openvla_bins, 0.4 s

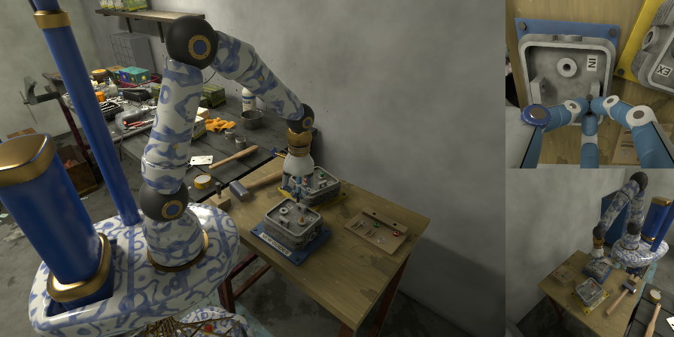R 139 76 888, 7 82 57, 95 -23 22, 5, tips 0 -10 146, 8 5 146, -10 6 147. Base. Camera 708, -5 -82 -56

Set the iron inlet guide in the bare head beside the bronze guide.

99 142 136 128 128 128 0 128 128 128 128 128 128 128 128 128 128 128 128
